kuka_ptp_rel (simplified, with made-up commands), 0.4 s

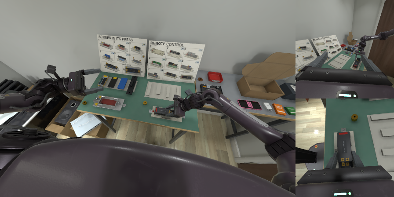R joints 43 47 -64 99 -61 -4 -144, 433 -70 46, 0 58 -82, 100 0 0, 45. L joints 19 112 -68 117 45 50 -97, 408 305 313, 49 -87 -7, -87 -49 -3, 110. Torso joints 816. Base. Camera 123 14 663, 53 10 -84, 18 -98 0

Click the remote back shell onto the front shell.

R: PTP_REL {A1 -0.78, A2 -0.84, A3 -0.93, A4 -2.60, A5 1.45, A6 0.20, A7 -2.26}
R: GRIP(38.9)
L: PTP_REL {A1 -0.03, A2 -0.29, A3 0.39, A4 -0.21, A5 -0.44, A6 -0.09, A7 0.03}
